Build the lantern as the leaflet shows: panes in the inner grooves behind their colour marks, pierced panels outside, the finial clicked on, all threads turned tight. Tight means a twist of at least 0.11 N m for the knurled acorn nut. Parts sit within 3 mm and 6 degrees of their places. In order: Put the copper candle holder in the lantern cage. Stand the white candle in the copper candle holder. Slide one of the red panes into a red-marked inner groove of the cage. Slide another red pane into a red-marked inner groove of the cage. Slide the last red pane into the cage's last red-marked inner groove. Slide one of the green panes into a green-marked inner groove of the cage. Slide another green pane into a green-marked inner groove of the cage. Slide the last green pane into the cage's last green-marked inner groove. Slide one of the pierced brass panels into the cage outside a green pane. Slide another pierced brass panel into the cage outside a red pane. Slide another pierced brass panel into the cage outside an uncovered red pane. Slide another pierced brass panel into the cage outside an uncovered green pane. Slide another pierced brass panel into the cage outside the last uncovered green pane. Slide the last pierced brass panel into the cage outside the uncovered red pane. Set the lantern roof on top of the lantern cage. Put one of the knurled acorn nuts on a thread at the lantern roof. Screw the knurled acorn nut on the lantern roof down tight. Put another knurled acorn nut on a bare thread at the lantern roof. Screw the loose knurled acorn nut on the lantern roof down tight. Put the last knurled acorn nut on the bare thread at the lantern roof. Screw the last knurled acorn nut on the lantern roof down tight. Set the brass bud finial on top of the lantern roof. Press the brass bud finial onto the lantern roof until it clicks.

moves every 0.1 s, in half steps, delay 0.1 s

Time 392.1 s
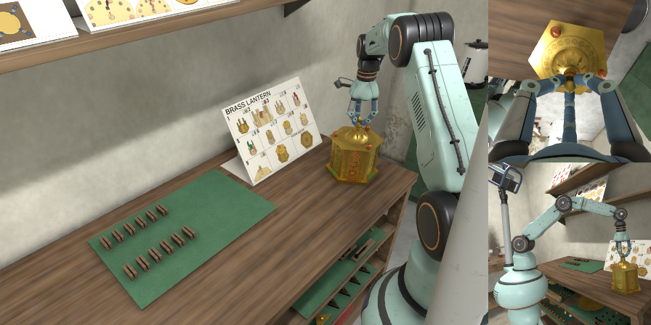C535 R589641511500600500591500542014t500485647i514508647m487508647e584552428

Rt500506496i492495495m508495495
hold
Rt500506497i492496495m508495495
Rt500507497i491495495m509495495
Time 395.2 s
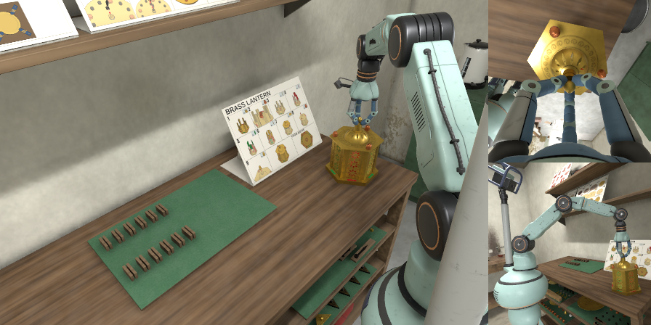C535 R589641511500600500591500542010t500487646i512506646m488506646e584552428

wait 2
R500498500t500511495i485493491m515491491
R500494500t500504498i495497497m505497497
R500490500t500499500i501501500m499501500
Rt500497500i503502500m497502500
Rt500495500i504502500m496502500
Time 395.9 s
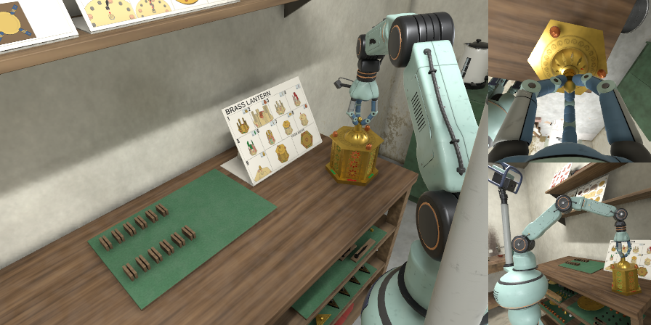C535 R589641511500600500591500542012t500486646i513507646m488507646e584552428

Rt500493500i507504500m494504500
Rt500493500
Rt500496500i504502500m496502500
Rt500499500i501501500
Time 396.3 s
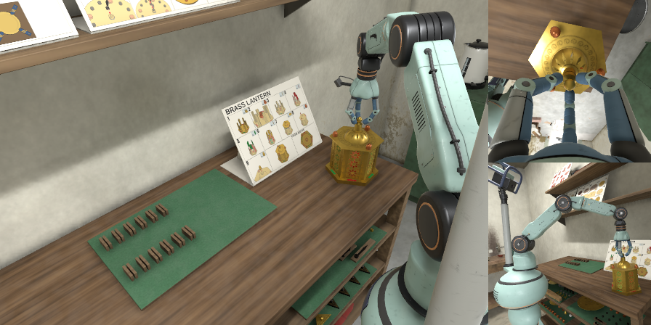C535 R589640511500600500591500542027t500478647i519510646m481511647e584551428

hold
R500500500
hold
R500498500
R500488500
R500472500
R500452500
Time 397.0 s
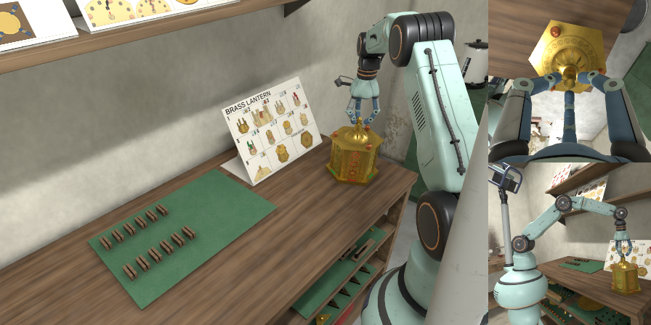C535 R589639511500600500591500542030t500477646i520511646m480511647e584551428

R503438497t500494500i506503500m495503500
R516438482t500485500i513508500m487508500
R531442467
R543448453m492505500
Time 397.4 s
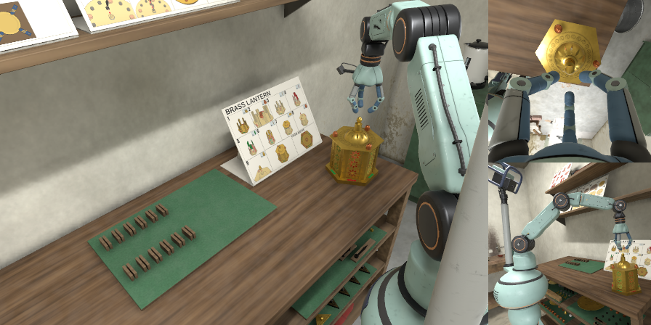C535 R591627510500600500591500542042t500470647i525514647m475514647e585546424

R547456449
R536470458
R524480474
R510490489
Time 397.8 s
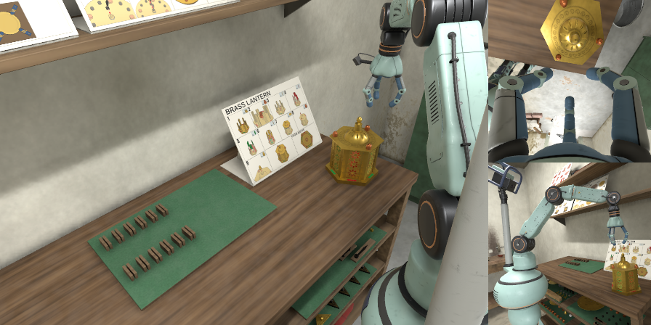C535 R600617500499600501591500542059t500462646i533519646m467519647e588537415

hold
hold
hold
hold
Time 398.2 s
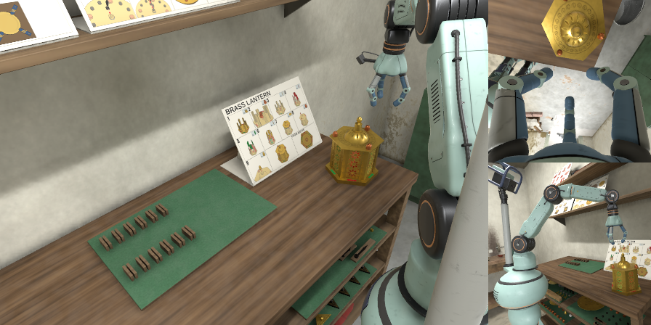C535 R601616498500600500591500543060t500462646i533519646m467519647e588536414

hold
hold
hold
hold
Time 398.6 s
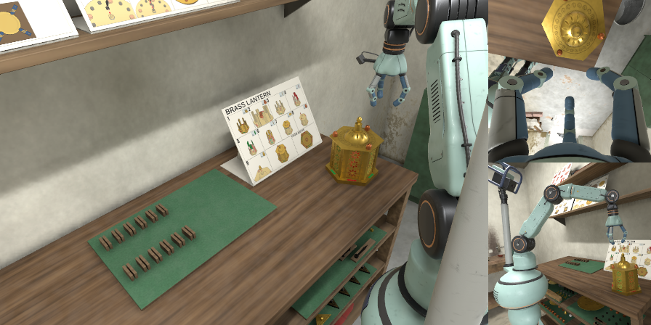C535 R601616498500600500591500543060t500462646i533519646m467519647e588536414

hold
hold
hold
hold
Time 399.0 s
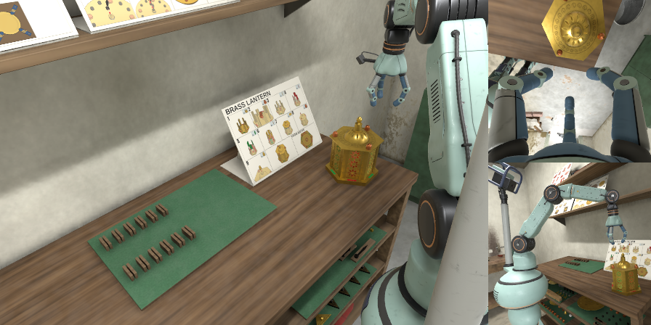C535 R601616498500600500591500543060t500462646i533519646m467519647e588536414

done
